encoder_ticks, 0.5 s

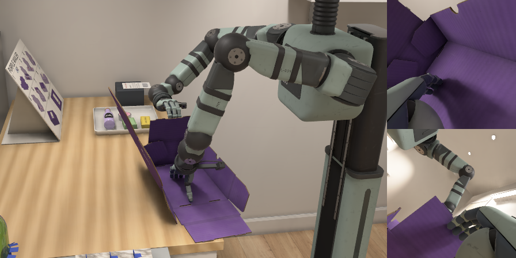R joints 75 61 66 87 -20 -67 -109, 427 -170 924, -6 78 -62, -4 62 78, 55, tips 13 6 104, 18 73 105, 4 73 105, -10 74 102. L joints 109 -8 0 97 -39 -3 -75, 434 29 799, 1 0 -100, -4 100 0, 81, tips 12 31 89, 18 -110 90, 3 -111 91, -11 -111 87. Torso joints 743. Base. Camera 701 1270 1530, -21 -90 -39, -98 21 3
2899,2747,2797,3041,1820,1282,812,55,13,6,104,18,73,105,4,73,105,-10,74,102,3289,1960,2051,3147,1608,2009,1198,81,12,31,89,18,-110,90,3,-111,91,-11,-111,87,743,0,0,2048

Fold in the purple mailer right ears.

3154,2801,2606,3020,2032,1233,685,55,13,6,104,18,73,105,4,73,105,-10,73,102,3284,1938,2049,3140,1634,1995,1209,81,13,31,89,18,-110,89,11,-94,99,-11,-111,88,743,0,0,2048
